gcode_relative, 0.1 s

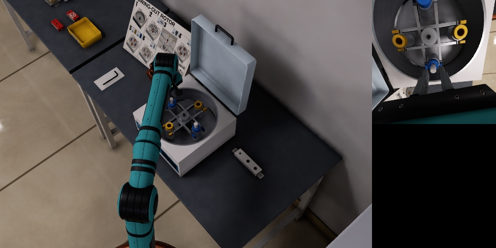R 236 726 204, 0 1 -100, -76 -64 0, 26. Base. Camera 286 -316 1709, 0 51 -86, 99 -9 -5

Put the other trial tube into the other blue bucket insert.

G91 G1 X-4.9 Y-15.8 Z18.1
